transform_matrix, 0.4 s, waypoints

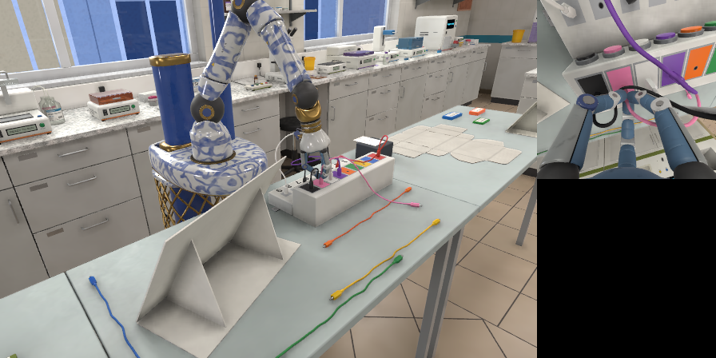R 416 167 140, 12 16 -98, 65 74 20, 0, tips 0 -8 145, 4 6 146, -6 7 146. Base. Camera 1070 -587 593, -70 58 -42, 65 76 -4
matrix: -0.752 0.648 0.119 0.416 0.659 0.735 0.160 0.167 0.016 0.198 -0.980 0.140; gripper: 0.000; thumb: 0.000 -0.008 0.145; index: 0.004 0.006 0.146; middle: -0.006 0.007 0.146
base: 0.000 0.000 0.000

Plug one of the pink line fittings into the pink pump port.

matrix: -0.753 0.648 0.114 0.416 0.658 0.736 0.160 0.168 0.020 0.195 -0.981 0.143; gripper: 0.003; thumb: 0.000 0.004 0.139; index: -0.013 -0.007 0.133; middle: 0.011 -0.006 0.133
